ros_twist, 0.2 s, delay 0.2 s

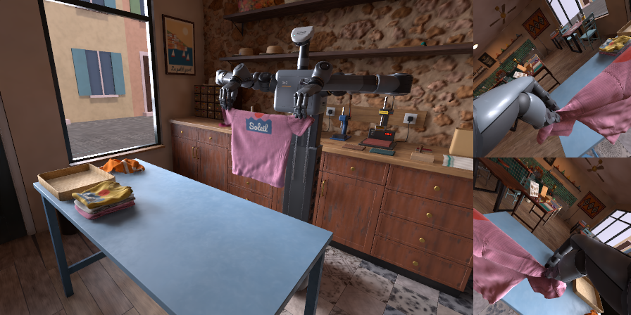R 520 -171 441, 18 1 -98, 98 8 18, 0, tips 16 39 125, 24 52 126, 6 51 126, -13 48 121. L 522 206 437, 18 -1 -98, -98 11 -18, 0, tips 16 -35 125, 24 -51 125, 6 -51 125, -13 -48 121. Base. Camera 1481 616 562, -76 -58 -30, -61 79 2

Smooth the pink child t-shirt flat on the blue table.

right_twist: {linear: {x: 0.000, y: 0.000, z: 0.000}, angular: {x: 0.00, y: 0.00, z: 0.00}}
right_gripper: {position: 0.000}
right_thumb: {thumb_x: 0.000, thumb_y: 0.000, thumb_z: 0.000}
right_index: {index_x: 0.000, index_y: 0.000, index_z: 0.000}
right_middle: {middle_x: 0.000, middle_y: 0.000, middle_z: 0.000}
right_ring: {ring_x: 0.000, ring_y: 0.000, ring_z: 0.000}
left_twist: {linear: {x: 0.000, y: 0.000, z: 0.000}, angular: {x: 0.00, y: 0.00, z: 0.00}}
left_gripper: {position: 0.000}
left_thumb: {thumb_x: 0.000, thumb_y: 0.000, thumb_z: 0.000}
left_index: {index_x: 0.000, index_y: 0.000, index_z: 0.000}
left_middle: {middle_x: 0.000, middle_y: 0.000, middle_z: 0.000}
left_ring: {ring_x: 0.000, ring_y: 0.000, ring_z: 0.000}
cmd_vel: {linear: {x: 0.000, y: 0.000}, angular: {z: 0.00}}
